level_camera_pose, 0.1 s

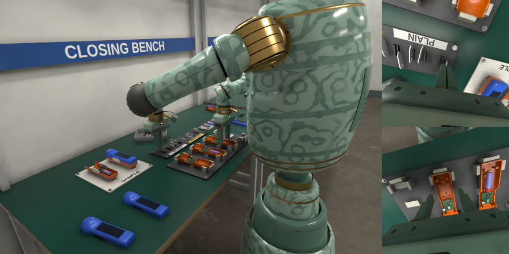R 125 407 925, 0 100 0, -57 0 -82, 58. L -158 411 889, 0 100 0, -56 0 -83, 1. Base. Camera 452, -2 35 94, 100 5 0
R531602481500600500443500418058 L461603472500600500444500417001 B500500500

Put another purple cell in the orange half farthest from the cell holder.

R530598488500600500453500412060 L466597472500600500444500417000
